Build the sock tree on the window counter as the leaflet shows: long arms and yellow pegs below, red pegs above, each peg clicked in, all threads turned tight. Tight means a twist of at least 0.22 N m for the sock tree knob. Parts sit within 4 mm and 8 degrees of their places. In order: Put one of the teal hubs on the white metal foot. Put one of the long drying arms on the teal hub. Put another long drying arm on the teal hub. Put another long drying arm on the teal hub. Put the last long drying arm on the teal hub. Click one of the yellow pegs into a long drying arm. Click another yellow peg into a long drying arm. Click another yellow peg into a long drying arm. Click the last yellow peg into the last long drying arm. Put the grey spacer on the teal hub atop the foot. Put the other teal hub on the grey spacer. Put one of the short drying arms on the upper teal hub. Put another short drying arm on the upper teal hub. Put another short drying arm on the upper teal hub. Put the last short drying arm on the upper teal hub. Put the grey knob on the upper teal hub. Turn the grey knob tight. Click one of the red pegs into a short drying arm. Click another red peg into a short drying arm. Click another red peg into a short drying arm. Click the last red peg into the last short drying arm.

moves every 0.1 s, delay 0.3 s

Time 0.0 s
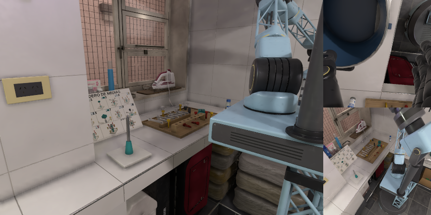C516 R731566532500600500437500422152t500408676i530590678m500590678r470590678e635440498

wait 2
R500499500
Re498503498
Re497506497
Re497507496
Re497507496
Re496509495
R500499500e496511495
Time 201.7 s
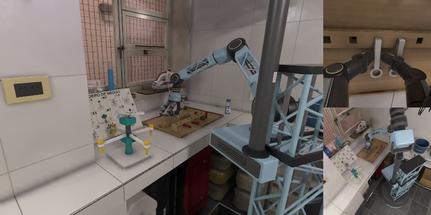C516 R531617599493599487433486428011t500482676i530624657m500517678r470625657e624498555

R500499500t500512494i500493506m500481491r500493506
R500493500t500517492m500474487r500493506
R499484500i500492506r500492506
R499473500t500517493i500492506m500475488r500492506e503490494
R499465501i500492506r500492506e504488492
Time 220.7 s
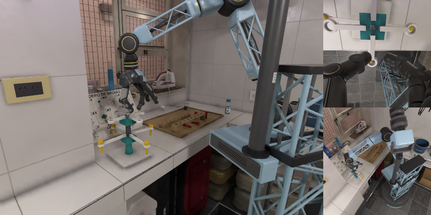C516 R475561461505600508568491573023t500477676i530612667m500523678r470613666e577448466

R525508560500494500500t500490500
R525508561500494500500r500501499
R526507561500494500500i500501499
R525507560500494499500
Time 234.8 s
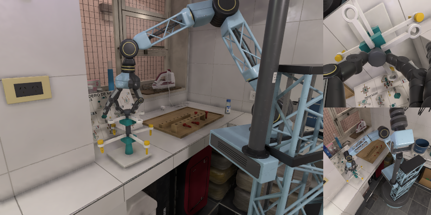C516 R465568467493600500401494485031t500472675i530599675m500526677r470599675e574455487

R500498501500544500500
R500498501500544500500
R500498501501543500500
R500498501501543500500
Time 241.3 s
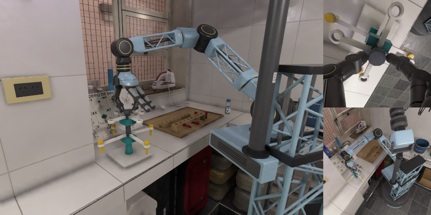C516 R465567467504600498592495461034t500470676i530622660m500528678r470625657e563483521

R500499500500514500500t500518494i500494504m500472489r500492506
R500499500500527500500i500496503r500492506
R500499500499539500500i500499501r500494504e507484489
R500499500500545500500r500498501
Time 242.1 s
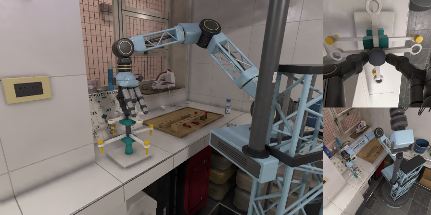C516 R465567467503600496558495419031t500472675i530608670m500526677r470606671e566476516

R500499500500547500500
R500499500500547500500
R500499500500547501500
R500499501500547501500
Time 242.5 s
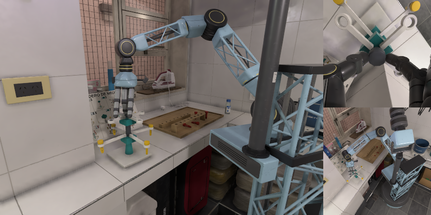C516 R465567467499600495491495401030t500472675i530609670m500526677r470603673e570467507

R500499501500546500500
R500499501500545500500e503490478
R500499501500544500500
R500499501500544501500
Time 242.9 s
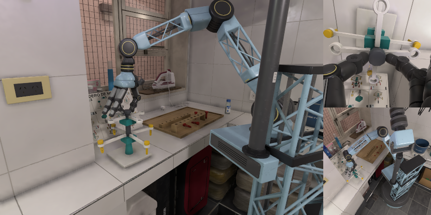C516 R465567467496600496428495431030t500472675i530609670m500526677r470603673e573459495

R500499502500544501500
R500499502500544500500
R500499502500543500500
R500499502501543500500
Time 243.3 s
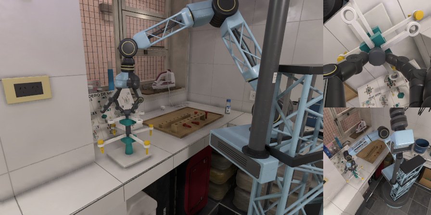C516 R465567467495600499401495490030t500472675i530609670m500526677r470603673e574455485

R501499502501544500500
R501499502500544500500
R501499502500543500500e497498489
R500499501500543500500
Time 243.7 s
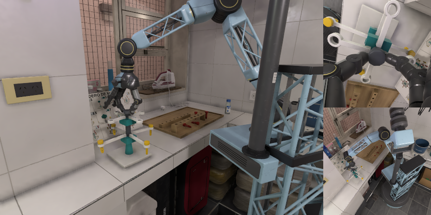C516 R464567467496600502415495553030t500472675i530609670m500525677r470603673e573453477

R500499501501544500500
R501499501501544500500
R501499501500544500500
R501499501500543500500
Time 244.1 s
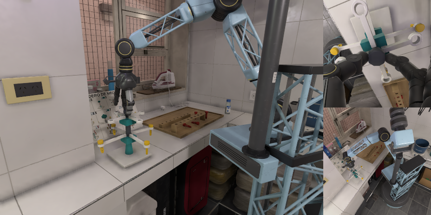C516 R464567467498600504465496594030t500472675i530609670m500525677r470603673e571452471

R501499501501543500500
R501499501501545500500
R501499501500545500500
R501499501500537500500e497502496
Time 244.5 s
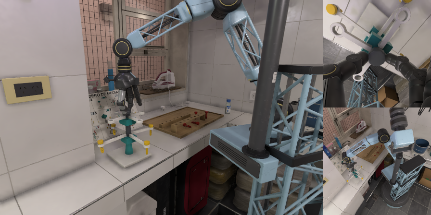C516 R464567467501600504530496595030t500471675i530609670m500525677r470603673e570452466

R501499501500526499500t500516495i500499500m500477491r500505497
R501499500500514499500t500507498m500490497r500502499
R500499500500505500500t500499500i500501500m500501500r500499500
Ri500501500r500498501
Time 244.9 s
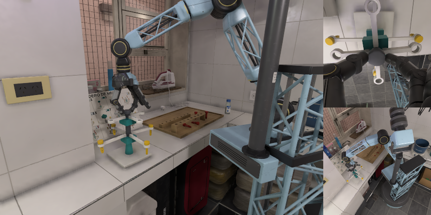C516 R464567467504600503580495560030t500471675i530609670m500525677r470603673e568452463

Rt500499500i500501500
Rt500499500m500500499
Rt500498500i500502499m500502500r500503498
Rt500494500i500505496m500506500r500506496
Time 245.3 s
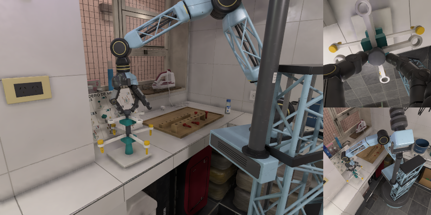C516 R464567467504600502587495548034t500470675i530609670m500527678r470603673e568452462

Rt500493500i500510492m500507500r500514491
R501500500t500496500m500505500r500514490
R501500500500496500500r500513490
R501500500500488500500r500509492
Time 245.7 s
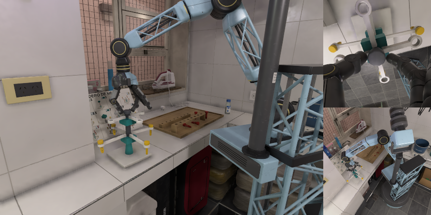C516 R464567467504600502587495549038t500468676i530610669m500529678r470605672e568452462

R500500500500477500500r500506495
R500500500500465500500r500504496
R501500500500458500500i500512490
R501499500500456500500
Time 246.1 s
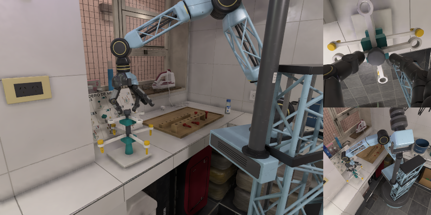C516 R465567467504600503583495556047t500463676i530614666m500534678r470620661e568452463

R501499500500456500500
R500499500500456500500i500503497
R500500500500457500500
R501500500500457500500
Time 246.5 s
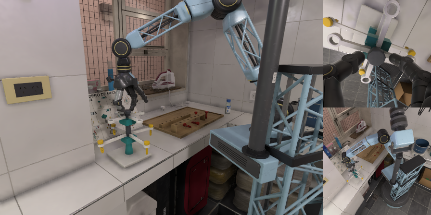C516 R465567467502600505539495592047t500463676i530621660m500534678r470624657e569452466

R501500500500456500500e505500515
R501500500500456500500
R500500501500457500500
R500500500500457500500
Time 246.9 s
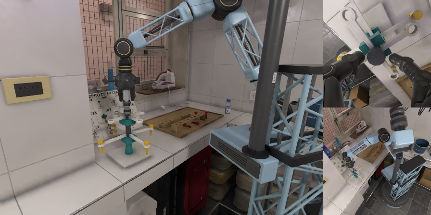C516 R464567467499600505474495596047t500463676i530624657m500534678r470624657e571452470

R500500500500456500500
R501500500499456500500
R501499500499457500500e502505521
R501499501500457500500
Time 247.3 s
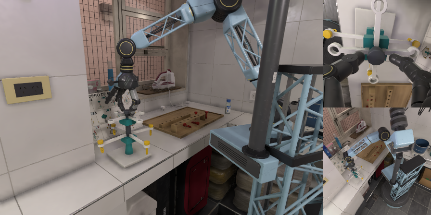C516 R464567467496600504420494560047t500463676i530624657m500534678r470624657e573452476

R500500501500457500500
R500500500500456500500
R500501500500456499500
R500500501500456499500e496514526
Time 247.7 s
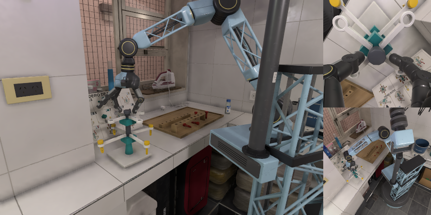C516 R465567467494600500400494499047t500463676i530624657m500534678r470624657e574454484

R500500500500455500500
R500500500500454500500
R500500499500453500500
R499501500500453499500e491520528
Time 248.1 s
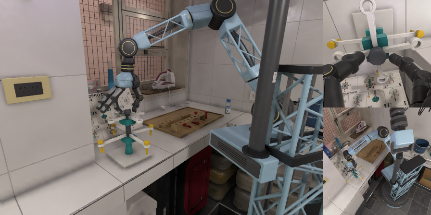C516 R465567467496600497422495437047t500463676i530624657m500534678r470624657e573459494

R499501501500453499500
R500500501500453500500
R500500499500453500500
R500500499500453500500e490523521
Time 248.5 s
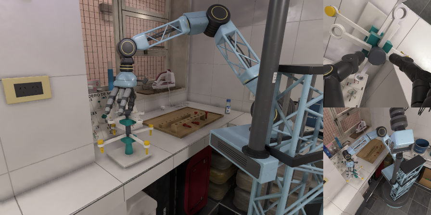C516 R465567467499600495481495402047t500463676i530624657m500534678r470624657e570466505

R499501500500453500500
R500501500500454500500
R501500499500460499500
R500500499501471499500e492515509
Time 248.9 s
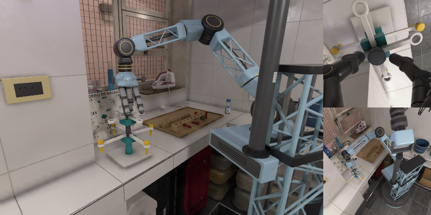C516 R464567467502600495550495414047t500463676i530624657m500534678r470624657e567475515

R500500500501483500500t500503500m500498500
Rt500506500m500494500
Rt500510500m500491500
Rt500501500m500500501
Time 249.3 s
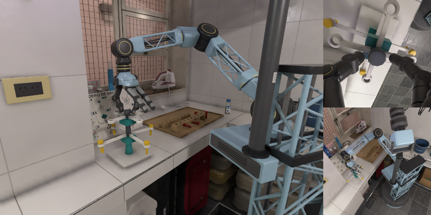C516 R464567467505600497590495456047t500463676i530624657m500534678r470624657e563483521

Rt500505499i500498502m500493498r500498502
Rt500511496i500493506m500482494r500496504
Rt500520494m500471489r500493506
R500499500500504500500i500492506r500492506
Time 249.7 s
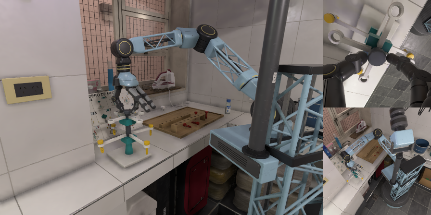C516 R465567467505600498592495461036t500470676i530624657m500529678r470624657e562484521

R500499500500512500500t500518494i500492506m500473490r500492506
R500499500500524500500i500492506r500492506
R500499500500536500500i500492505r500492505
R500499500500544500500i500492505r500492505
